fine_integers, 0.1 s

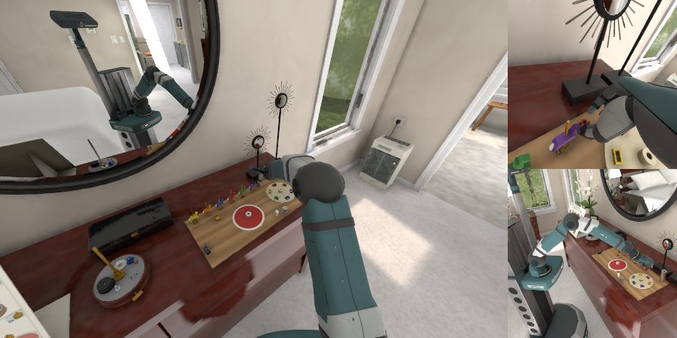R 753 149 45, 14 39 -91, 94 -33 0, 13, tips 15 27 125, 16 67 125, 6 44 74. Base. Camera 27 173 675, 80 0 -60, 0 -100 0
75342,14935,4483,-23265,-16426,-5069,1348,1546,2694,12456,1554,6672,12520,617,4411,7390,0,0,0

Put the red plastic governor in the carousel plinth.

75347,15045,3070,-23265,-16437,-5072,1343,1559,2689,12453,1542,6697,12520,659,4391,7342,28,1,5
